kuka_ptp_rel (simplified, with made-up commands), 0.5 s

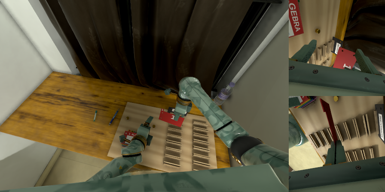R joints 24 19 -28 85 87 -132 12, 393 -201 932, -21 12 -97, 87 -44 -24, 1. L joints 0 7 -53 89 -25 -39 -32, 367 -53 904, 74 -41 -54, 48 -24 84, 96. Torso joints 512. Base. Camera 96 -6 1541, 60 -5 -80, -9 -100 0

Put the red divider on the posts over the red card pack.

R: PTP_REL {A1 2.33, A2 -6.52, A3 -2.51, A4 -4.28, A5 0.92, A6 -1.74, A7 6.83}
R: GRIP(0.0)
L: PTP_REL {A1 -5.71, A2 -6.54, A3 7.69, A4 -6.15, A5 -41.36, A6 18.77, A7 18.50}
